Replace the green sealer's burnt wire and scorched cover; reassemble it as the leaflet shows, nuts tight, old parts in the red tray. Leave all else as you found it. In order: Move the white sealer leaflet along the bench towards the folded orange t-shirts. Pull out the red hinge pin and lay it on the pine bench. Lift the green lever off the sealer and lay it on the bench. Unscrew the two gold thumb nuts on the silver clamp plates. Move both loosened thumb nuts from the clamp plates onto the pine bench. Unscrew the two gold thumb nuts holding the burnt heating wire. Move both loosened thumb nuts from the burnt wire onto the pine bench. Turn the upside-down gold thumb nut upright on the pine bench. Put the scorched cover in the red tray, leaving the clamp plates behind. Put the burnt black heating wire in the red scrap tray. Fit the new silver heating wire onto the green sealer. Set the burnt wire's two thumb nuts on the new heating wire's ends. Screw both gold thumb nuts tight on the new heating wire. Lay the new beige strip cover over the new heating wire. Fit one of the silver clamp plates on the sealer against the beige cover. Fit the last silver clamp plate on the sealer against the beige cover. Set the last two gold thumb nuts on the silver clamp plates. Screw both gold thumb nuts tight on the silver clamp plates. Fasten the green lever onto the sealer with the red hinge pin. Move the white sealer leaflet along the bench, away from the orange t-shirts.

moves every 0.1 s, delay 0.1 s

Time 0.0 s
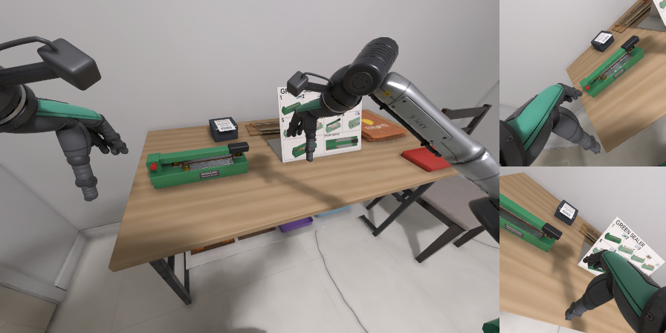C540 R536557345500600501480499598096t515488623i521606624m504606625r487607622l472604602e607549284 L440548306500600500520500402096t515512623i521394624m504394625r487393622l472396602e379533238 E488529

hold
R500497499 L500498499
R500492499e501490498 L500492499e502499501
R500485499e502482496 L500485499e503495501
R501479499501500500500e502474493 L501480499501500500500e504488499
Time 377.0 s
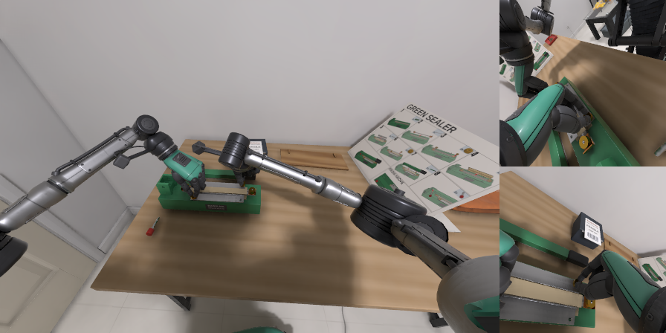C541 R496600350499600501536499593000t516538624i516556626m507543575r490540566l479539560e570570298 L459600336501600500408501539000t516462625i516444625m506456575r490460566l479461559e405561271 E490533

Lt498501500
Li500499501
Rt499499501 Lt498501500
R500502501i499500500 L500503501
R500499501499499500500 L499500501499499500500
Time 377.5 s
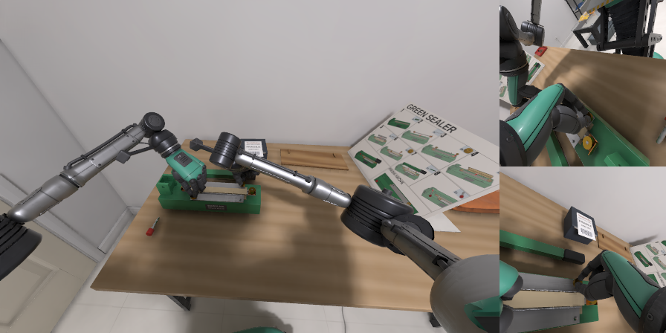C541 R496600350500600501543499590000t516538624i516557626m507543575r490540566l479539560e564571299 L459600336501600500412501547000t516462624i516445625m506456575r490460566l479461559e408560274 E490533

R501495501500481500500t499498500i500499499e520494500 L499496501500480500500e483501488
R501492500500457501500e542489497 L500493501500457500500t498501500i499498500e466504472
R501490499500442501500t500500499i500499500e551487492 L500491499500442500500t501500500i499499500
R500489499501439501500e547486489 L501490498500439499500i500501500
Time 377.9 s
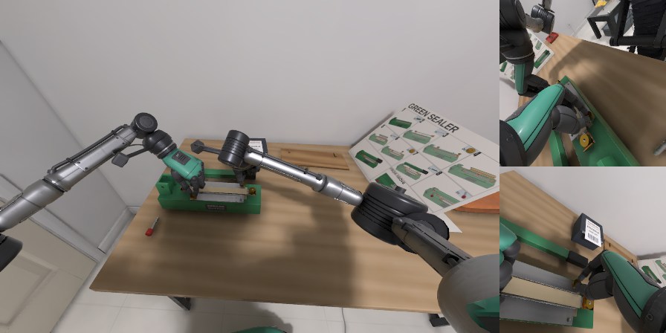C541 R497599349500600500516500599000t515537625i516556625m507543575r490540566l479539560e573568298 L458599335500600500402500519000t514463624i516443626m506456575r490460566l479461559e402560268 E490533

R500491499501441501500t500501500 L501490499501441499500
R500493500500443502500 L501493499501444499500e480500474
R500494501500445502500e517486498 L501496500501446499500e489504483
R500496501500446502500e505488503 L501497500500446499500
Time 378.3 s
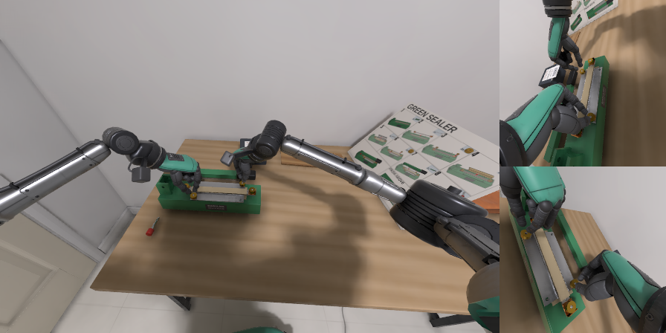C541 R497596349502600500436501577000t515537624i516556626m507543575r490540566l479539560e587563295 L458595335499600499421499439000t515463624i516444626m506456575r490460566l479461559e390560255 E490533

R500497501500446502500 L501497500500446500500
R499498501500444502500 L501499500500444500500
R500499501500442501500 L500500501500441501500
R499499501500440501500 L500500501500439501500
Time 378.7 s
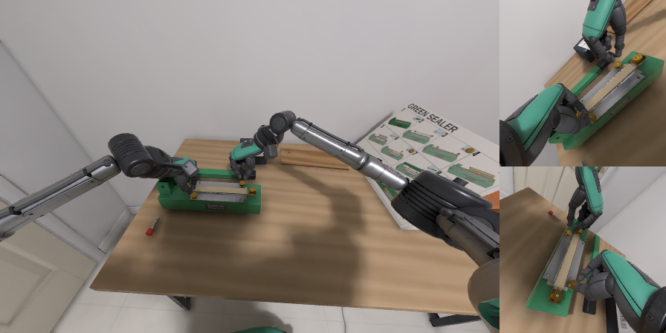C541 R497595349501600501400501499000t515538625i516556626m507543575r490540566l479539560e581560300 L458594335501600500498500400000t515463624i516444626m506456575r490460566l479461559e394564258 E490533

R499500500500444501500 L501500501500444501500
R499499499500464500500 L501499500500465501500
hold
R500499499500498499500
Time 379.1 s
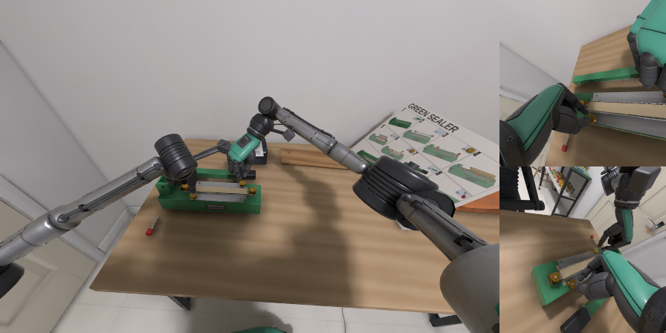C541 R496595349499600501419500441000t515538625i516556626m507543575r490540566l479539560e568557304 L458595335502600501556499417000t515463624i516444626m506456575r490460566l479461559e404568265 E490533

L500500499
R500500500
hold
L500500500500499500500
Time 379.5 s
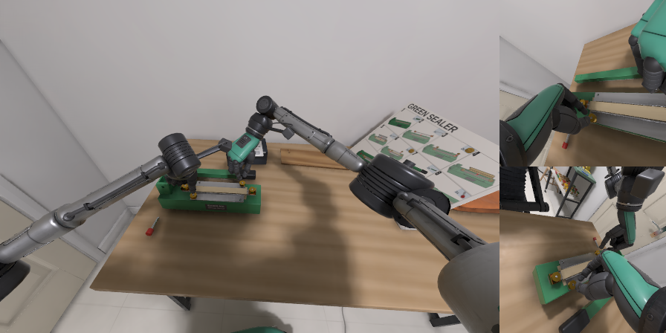C541 R496594349500600501421500439000t515538625i516556626m507543575r490540566l479539560e567556304 L458594335501600500557500418000t515463624i516444626m506456575r490460566l479461559e404568266 E490533

R500506500 L500506499
R500515500 L500515499e499502497
R500519500 L500519499
R500515500 L500514500
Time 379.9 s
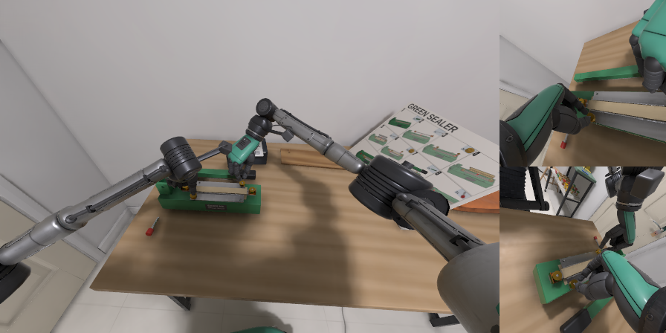C541 R496597349500600501420500439000t515538625i516556626m507543575r490540566l479539560e566557304 L458597335501600500558500419000t515463624i516444626m506456575r490460566l479461559e404569266 E490533

R500509500500515500500 L500509500500516500500
R501506500500539500500e540511487 L501507500499540500500t500499500
R501506501500555500500 L501507499499555500500i500499500
R501506501499559500500t501501500 L501507499499558500500
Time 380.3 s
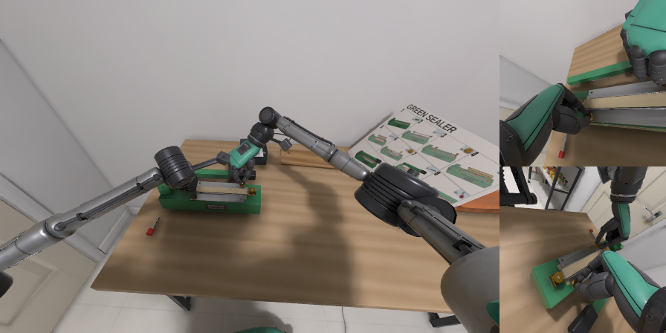C541 R496600350500600501408501461000t514537625i516555625m507543575r490540566l479539560e573561302 L458600336501600501536501407000t515463625i516445626m506456575r490460566l479461559e399568262 E490533

R501506500499557501500i500502501 L500507499499557500500i500499499e475484478
R501506500500554501500e524507485 L500507499499555500500e482482487
R501506499500552500500t502502499e512509489 L500507499499553499500e491486496
R500506500499552500500i499503500 L500506500499552499500i500501500
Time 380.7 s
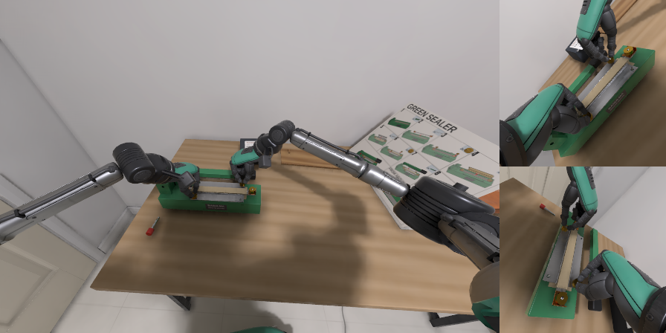C541 R496600350500600501412499547000t514537625i516555626m507543575r490540566l479539560e589564294 L458600336499600500449500414000t515462624i516443625m506456575r490460566l479461559e388559254 E490533

R500506500499552500500 L499506500500552499500
R500506500499555500500 L500506500500554499500
R500505500499559500500 L500507500499558500500
R499505500500562500500 L500507500499562500500i500501500
